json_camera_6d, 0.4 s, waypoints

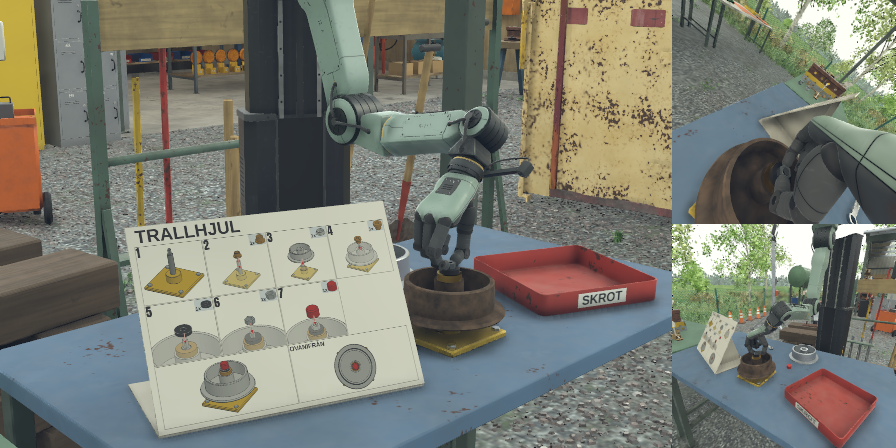R 195 77 1632, -2 97 23, -66 16 -74, 6, tips 22 38 129, 24 73 131, 8 52 90, -13 48 79. Base. Camera 614, 0 -97 -25
{"arm": {"position": [0.195, 0.077, 1.632], "rotation": [0.752, 0.165, -0.638, -0.658, 0.158, -0.736], "gripper": 0.006, "thumb": [0.022, 0.038, 0.129], "index": [0.024, 0.073, 0.131], "middle": [0.008, 0.052, 0.090], "ring": [-0.013, 0.048, 0.079]}, "base": [0.000, 0.000, 0.000]}

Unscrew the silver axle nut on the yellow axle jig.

{"arm": {"position": [0.195, 0.078, 1.630], "rotation": [0.974, 0.054, -0.221, -0.228, 0.213, -0.950], "gripper": 0.000, "thumb": [0.024, 0.046, 0.124], "index": [0.026, 0.063, 0.126], "middle": [0.008, 0.051, 0.086], "ring": [-0.013, 0.048, 0.075]}, "base": [0.000, 0.000, 0.000]}
